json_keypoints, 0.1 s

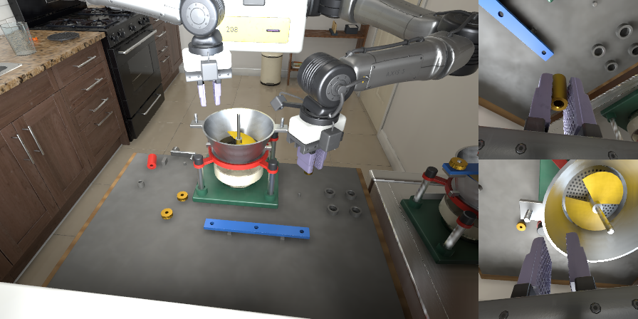R 418 -72 269, 0 0 -100, -32 95 0, 20. L 527 153 191, 1 0 -100, -58 81 0, 16. Base. Camera 1001 64 549, -79 -9 -61, -12 99 0
{"right": {"points": [417.5, -72.4, 388.6, 423.8, -90.9, 268.5, 411.2, -52.8, 268.7]}, "left": {"points": [526.1, 153.1, 310.9, 516.3, 167.9, 190.8, 537.3, 138.6, 190.9]}, "base": [0.0, 0.0, 0.000]}

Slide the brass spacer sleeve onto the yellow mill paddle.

{"right": {"points": [424.5, -113.4, 385.6, 427.8, -132.6, 265.5, 421.3, -93.1, 265.7]}, "left": {"points": [498.3, 113.1, 337.9, 493.2, 122.3, 217.9, 502.6, 104.2, 217.8]}, "base": [-0.1, 0.0, 0.000]}
